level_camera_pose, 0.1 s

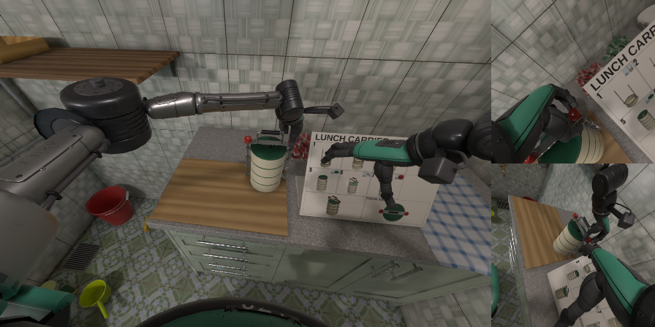R 249 324 262, 0 100 0, -57 0 82, 96, tips 15 -33 109, 21 126 110, 3 127 111, -13 127 108, -30 122 87. L 157 366 470, 7 100 2, -33 4 -94, 32, tips 15 -23 124, 24 -70 125, 6 -71 126, -10 -40 66, -21 -39 60. Base. Head 8 45. Camera 1506, 0 71 71, 100 0 0
R562581316500600500443500582096t500500500i500500500m500500500r500500500l500500500 L539592367507600502467504406032t500500500i500500500m500500500r500500500l500500500 B500500500 E500500

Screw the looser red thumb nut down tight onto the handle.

Rt500501501i500501499 L539592368505600503496503400032t500501500i500499500r500500499l500501499
